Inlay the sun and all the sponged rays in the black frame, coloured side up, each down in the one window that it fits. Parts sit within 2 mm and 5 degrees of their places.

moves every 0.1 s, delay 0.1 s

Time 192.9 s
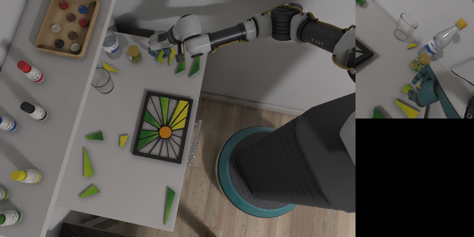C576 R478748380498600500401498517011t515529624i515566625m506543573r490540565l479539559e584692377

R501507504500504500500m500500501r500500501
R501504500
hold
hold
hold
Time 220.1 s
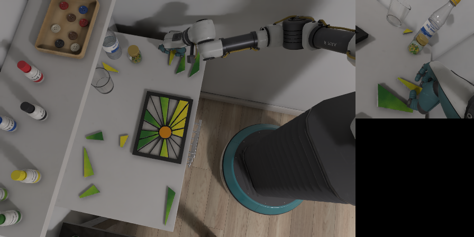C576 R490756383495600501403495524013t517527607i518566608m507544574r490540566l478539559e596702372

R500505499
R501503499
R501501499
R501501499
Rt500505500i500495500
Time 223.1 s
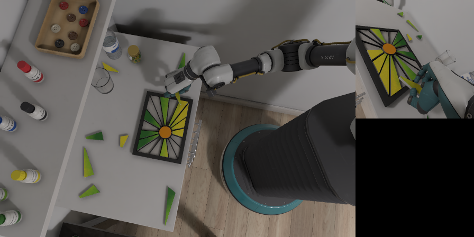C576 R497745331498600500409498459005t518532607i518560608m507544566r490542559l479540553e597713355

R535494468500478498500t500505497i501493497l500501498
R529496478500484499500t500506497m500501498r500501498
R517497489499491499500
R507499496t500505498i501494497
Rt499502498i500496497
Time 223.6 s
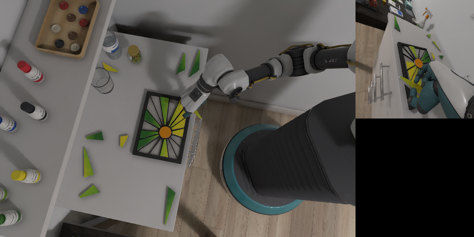C576 R510743319500600500424500435006t518532607i519560608m507545563r490543556l478542551e602715355

Ri500496498m500499501r500500501l500500501
Rm500499502r500499502
Rm500499503l501499502
Rt500502499r500499502
B500498505
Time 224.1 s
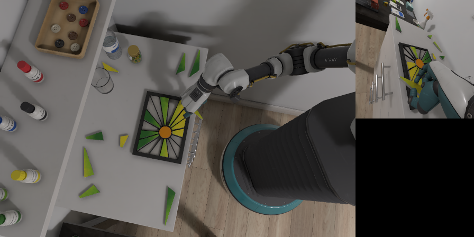C576 R510743319500600499424500435005t518532607i518561608m507544566r490542558l479541553e602715355

B501495515
B503492526
B505489535
B506486545
B506484553
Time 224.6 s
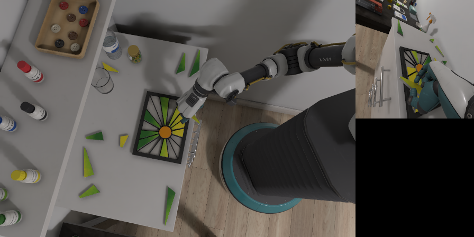C576 R505743311500600499430500428005t518532607i518560608m507544566r490542559l479541553e591714356

B507481561
B508479568
B509478573
B510477576
B511476579
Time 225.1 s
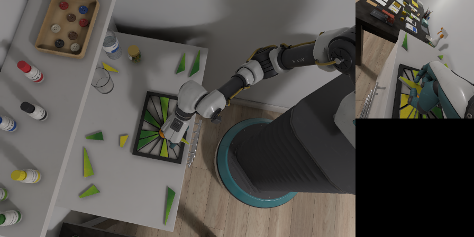C576 R493743287500600499450500413005t518532607i518560608m507544566r490542559l479541553e564715351

B511475580
B510475580
B510476578
B509478573
B509479569
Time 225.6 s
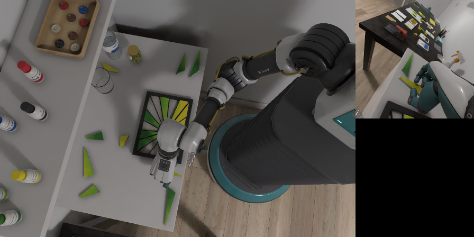C576 R487743255500600500478500402005t518532607i518560608m507544566r490542559l479541553e537715337

B508481564
B507483556
B506485548
B504488539
B503491530
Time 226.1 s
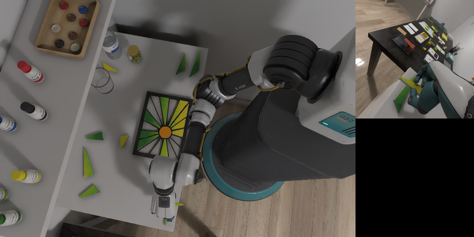C576 R488743232501600500499500400005t518532607i518560608m507544566r490542559l479541553e521715323

B502494520
B501497509
hold
hold
R501499509500492501500 B500500500
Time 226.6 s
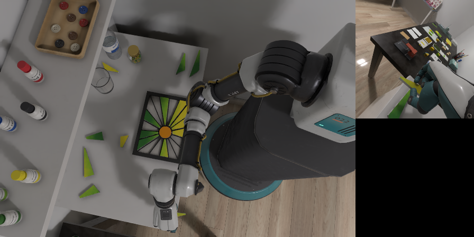C576 R490743226500600500504500400005t518532607i518560608m507544566r490542559l479541553e518715321

R500501518500483501500
R499502530499472501500
R499503538498464501500t499502499
R500503543498460501500t499503498i501495497
R501503543498459501500i501494497m500500499r500501499l500500499
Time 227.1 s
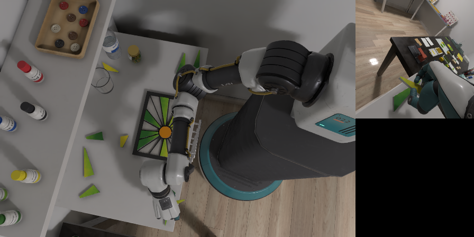C576 R489745239498600498544499410005t517532607i518560608m507544566r490542559l479541553e501698337

R501503543498459500500t500504498m500501498r500501498l500501499
R501503543498459500500t500505497i501493496l500501498
R500503543498459500500m500501498r500501498
R499503543499458500500
R499504543499458499500
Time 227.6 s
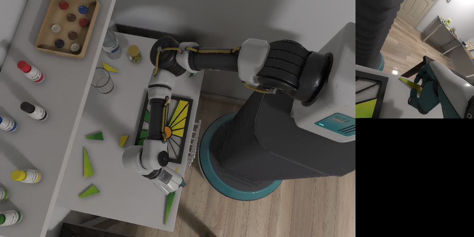C576 R489747260500600494592498460006t517532607i518560608m507545564r490543557l478541552e490681344

R500504543499459499500m500500499
R500506541499461499500
R500506536499466499500
R500506523500477499500
R500504511500488500500
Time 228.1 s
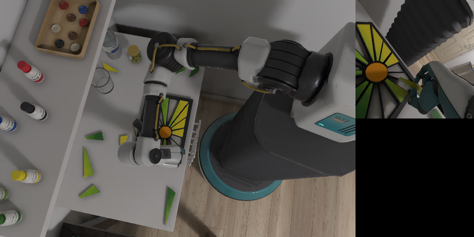C576 R489750280505600492597496522006t517532607i518560608m507545563r490543557l478541551e490681345

R501501503
Rt500504498i501494498r499500499
Rt500502498i501496498m500500501r499500500
R501499499m500499502r500499501l500500501
Rm500499503r500499502l500499502
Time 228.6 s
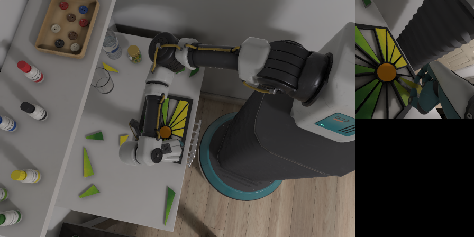C576 R489751282506600493596496528006t517532607i518560608m507545563r490543556l478541551e490681345

R501501499501501500500r500499502
R501504499501502500500
R501506499501503500500
R501505499
R501504500
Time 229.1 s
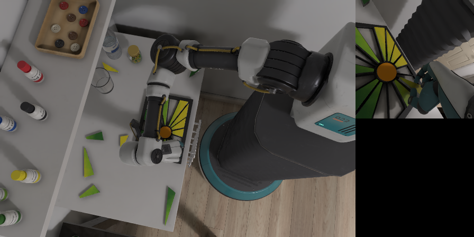C576 R489753281506600494597496525005t517532607i518560608m507544566r490542559l478540553e492685345

R500502502
R499500503
R500499503
hold
R501499500
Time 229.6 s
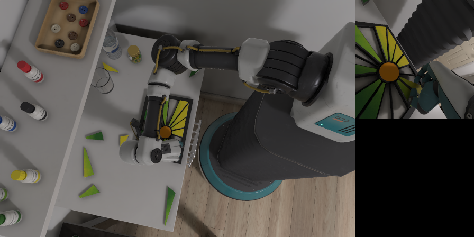C576 R489754283506600494597496525005t517532607i518560608m507544566r490542559l478540553e492684345

hold
R501499499501500501500
R501499499t500501499i500498499
Rt499500500i500499500
Rt500498500i500502500
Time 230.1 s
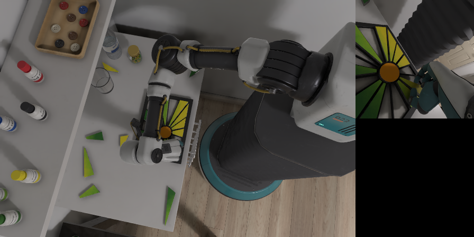C576 R489754283505600494597497525005t517532607i518561608m507544566r490542559l478540553e492685345

Rt500495501i500504500
Rt500496500i499505500m500500501r500500501l500500501
Rt500499500m500499504r500498503l500500502
Rm500499505r500499504
Rm500500505r500499505
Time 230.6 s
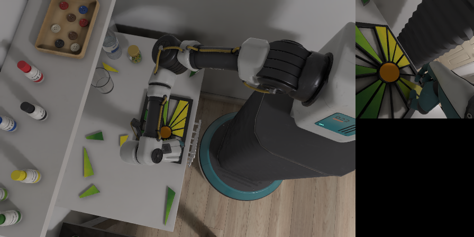C576 R489754283505600494597497525011t517528607i517565608m507544568r490541560l478540554e492685345

Ri500500499m499500504r500501503l500500502
Rr500500502
Rm500500502r500500502
Rl501500502
hold
Rm500500501
Rl500499501
R501499498
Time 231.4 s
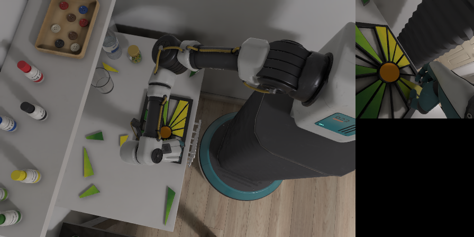C576 R489754283505600495597497525010t517529607i517566608m506543574r490540566l478540559e492685345

hold
Rl501499501
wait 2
R500493499
R500487499
R501482499
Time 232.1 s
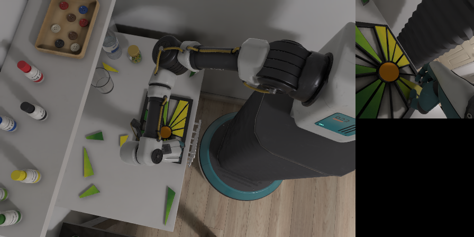C576 R488753282505600494597497525010t517529607i517566608m506543574r490540566l479539560e491683345

R502481500
R502487500
R501494500
R501498499
hold
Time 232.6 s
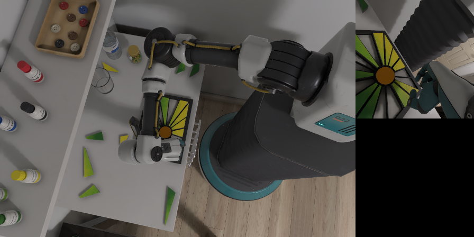C576 R489748282505600495597497525010t517529607i517566608m506543574r490540566l479539560e487676346

hold
Rt501499501i500501503
Rt501493508i498509511
Rt501479516i497524517
Rt499467515i498532513
Rt500469509i500526506
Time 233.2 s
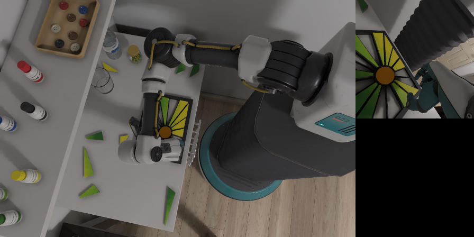C576 R489748282505600494597497525041t518510622i514589625m506543574r490540566l479539560e487676346

Rt499479502i501515500
Rt498490499i501507499
hold
Ri500502499
R499499494500504500500t499512501i499489501
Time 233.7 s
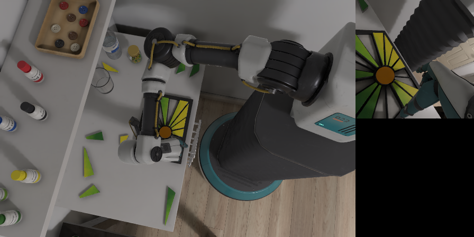C576 R489748282505600494597497525070t515488623i516605624m506543574r490540566l479539560e487676346

R497498485500512500500t500516501i500484501
R494498474499523500500i500484501
R491498464499533500500t500511500i500487500
R488498459499539500500t500513500i500487500
R487498461499541501500t500514500i500488500
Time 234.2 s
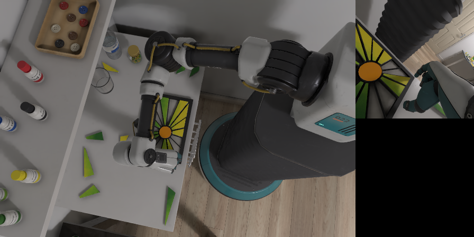C576 R485747269502600492599496483039t515508624i515583625m506543574r490540566l479539560e488679343

R486498466499542501500t500512500i500488500
R486498470498542502500t500510500i500490500
R486498475498542502500t500508500i500495500
R486498479498542502500t500498500i500499500
R485499484499541502500t500502499i500494499m500500499r500500499l500500499
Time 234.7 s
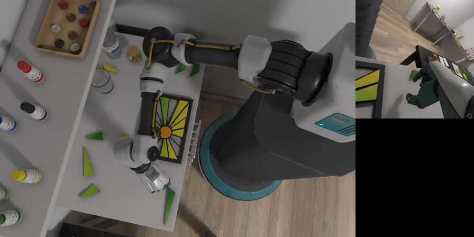C576 R477747255494600492563498422019t515523625i515570625m506543574r490540566l479539560e487673347

R486498488499539502500t500503500i500498500m499500500r500499500l500501500
R487498492499537502500t500505499i500497499r500500499
R488498496499536502500t500500501i500501500m500500501r500500501l500500501
R487498499499536502500t500501500i500499500
R485498503500537502500t500505499i500495499m500500498r500500499l500500499
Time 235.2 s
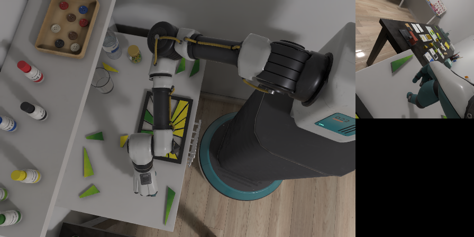C576 R469747252489599497504498400016t515524625i515568625m506543574r490540566l479539560e492678352

R483498507501540502500t500502499i500501500m500501500r500500499l500500499
R482498512501541502500t499500500r500501500
R481498516501542502500t500498501m500500501r500500501l501500501
R479498521501543502500
R479498525501543502500
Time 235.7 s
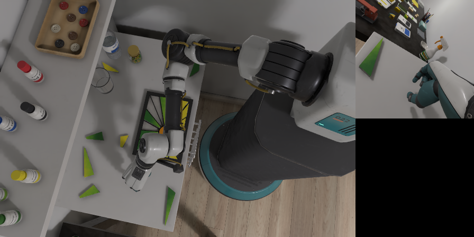C576 R460746259489599507438498421015t515526624i516568625m506544574r490540566l479539560e501690353

R478498531502542502500i499500501
R477498536503542502500
R477499541503542501500
R477500545502542501500
R477503547502540501500
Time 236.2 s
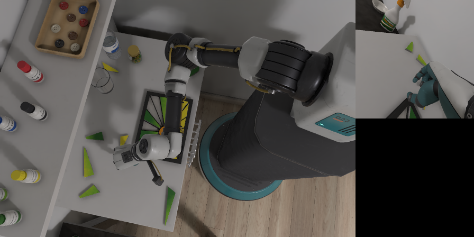C576 R448746277496599515402499482015t515526625i515569626m506543574r490540566l479539560e500690352

R478507546503536500500
R485508535503526500500
R493508519502514500500
R499505506
hold
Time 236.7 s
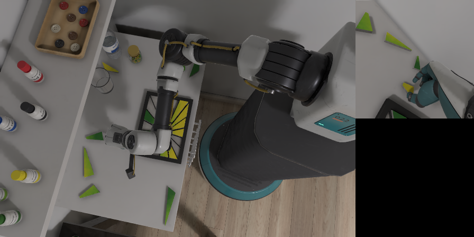C576 R442751292502598517402499519015t515526625i515569626m506543574r490540566l479539560e498687352

hold
hold
hold
R500503500
R500507500
R501508500
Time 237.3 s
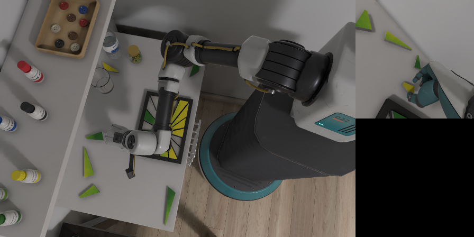C576 R442752292502598518402499519015t515526625i515569626m506543574r490540566l479539560e500689351

R502506499
R501504499
R501502499
R500500499
hold
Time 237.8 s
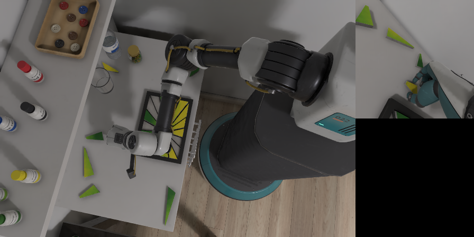C576 R442755292502598518402499519015t515526625i515569626m506543574r490540566l479539560e502692351

R501499499
Rt500506500i501493500
hold
Ri501493500
Rt500505500i500495500
Rt500504499i500495499r500500499l500500499
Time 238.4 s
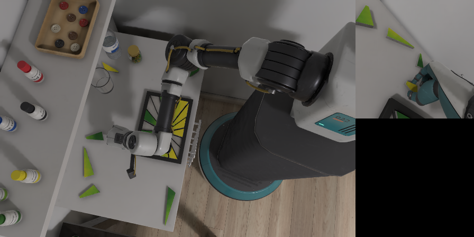C576 R442755292502598518402499519008t515530625i516562626m506543574r490540566l479539560e502693351

Rt501508498i501491497m500500498r500500497l500500498
Rt501512496i502488495m500500497l500500497
Rt501508497i501492497m500500497r500500497
Rt501506498i500496499m500500497r500500497l501500497
Rm500500497r500500497
Rm500500497l500500498
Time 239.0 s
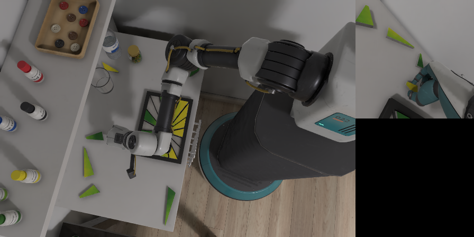C576 R442755292502598518402499519007t515530624i515561626m506544570r490540562l479539556e502693351

Rm500500497r500501498l500501499
R500492499
R500481498
R499474490500493501500
R497475476501482500500
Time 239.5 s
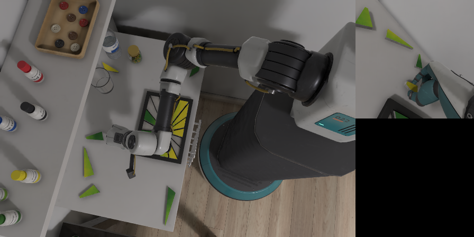C576 R442751292502598518402498518007t515530624i515562626m506544567r490541560l479540554e497686352

R496482464502470500500
R495490457503463500500
R497497456503459500500i501494498r500501499l500500499
R498499457502457501500t500507499i501493498m500501499
R500499462502457502500t500508498i501492497m500501498r500501498l500501498
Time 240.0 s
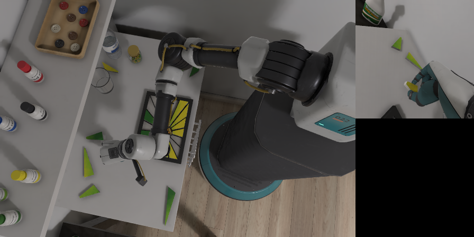C576 R439745271490598519410499456007t515530624i515561625m506544567r490541559l479540554e497689348

R502499466502457502500t501510497i502491497m500501497
R504500470501457502500t501511497i501490497r499501498l500501498
R506500474501456502500t502512497i502489497m500500498
R507499479501457503500t501511497r500501498
R508499484500459503500m500500499
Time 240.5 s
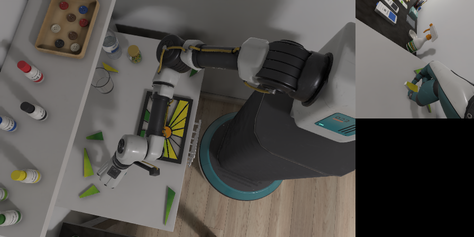C576 R440745258476597511457499410007t515531624i516561625m506545564r490542557l478542552e494685347

R510500488500462502500r500501499l500500499
R511499492499464502500
R511498494499467502500
R511499498500468502500
R512499500500467501500
